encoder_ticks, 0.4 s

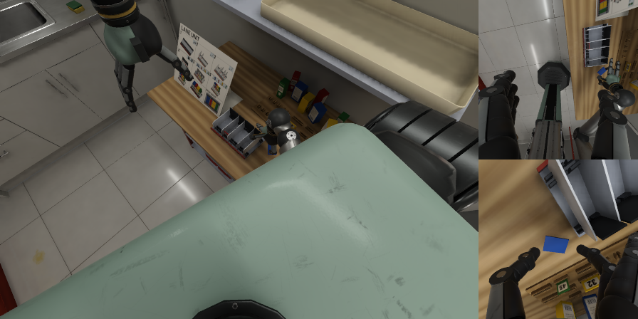R joints -14 -4 22 114 -13 -91 6, 382 -361 83, 12 -8 -99, 95 -27 14, 59, tips 0 -39 145, 23 102 129, 0 38 147, -23 103 129. L joints 130 3 -110 92 -71 40 -91, 483 -39 503, 0 0 -100, 0 -100 0, 126, tips 0 76 145, 23 -74 147, 0 -74 147, -23 -74 147. Torso joints 916. Base. Head -31 66. Camera 104 -32 820, 35 -21 -91, -52 -86 0
1891,2001,2298,3342,1906,1009,2120,59,0,-39,145,23,102,129,0,38,147,-23,103,129,3530,2081,796,3096,1243,2498,1010,126,0,76,145,23,-74,147,0,-74,147,-23,-74,147,916,0,0,2048,1694,2798

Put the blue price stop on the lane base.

1959,1986,2380,3249,1973,967,2162,59,0,-39,145,23,102,130,0,37,147,-23,103,129,3531,2082,797,3098,1243,2498,1012,126,0,76,145,23,-74,147,0,-74,147,-23,-74,147,916,0,0,2048,1694,2798
